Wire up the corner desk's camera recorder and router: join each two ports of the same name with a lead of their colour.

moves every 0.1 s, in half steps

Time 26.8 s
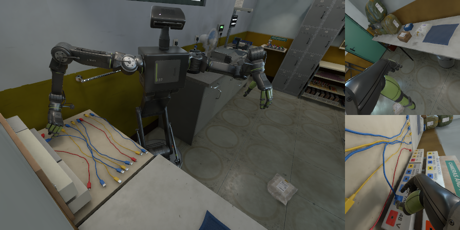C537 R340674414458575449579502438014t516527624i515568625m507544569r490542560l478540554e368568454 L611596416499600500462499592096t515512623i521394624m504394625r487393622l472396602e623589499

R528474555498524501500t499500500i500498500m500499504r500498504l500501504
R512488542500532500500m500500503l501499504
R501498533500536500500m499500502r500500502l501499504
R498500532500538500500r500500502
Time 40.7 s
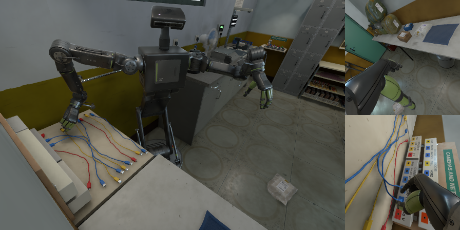C537 R352673426439571466549500413012t515527624i516566625m506543570r490541565l478540557e371564446 L611596416499600500462499592096t515512623i521394624m504394625r487393622l472396602e623590498

R498498546499536498500m500500502
R498498544499536498500m500500502r500499501
R500498544500536500500m500500502
R500498544500536500500
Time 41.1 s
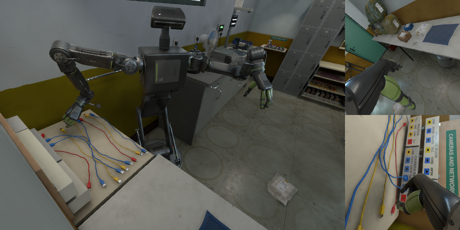C537 R352673436433572483524499403012t515527624i516566625m506543573r490540566l479540559e371565446 L611596416499600500462500592096t515512623i521394624m504394625r487393622l472396602e623590498

R498500544500536500500m500501502
R498500544500536500500
R498498544500536500500
R497498542499536498500
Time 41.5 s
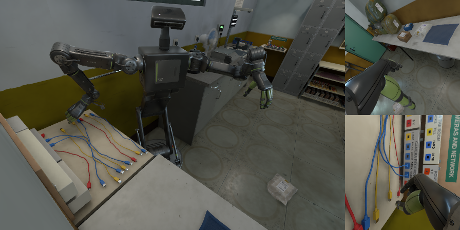C537 R351673447431572502496499400013t515527624i516566625m506544574r490540566l479540559e370567446 L611596416499600500462500592096t515512623i521394624m504394625r487393622l472396602e623590498

R497498542499534498500
R498498544500536500500
R497500542500536500500
R497502540500536500500
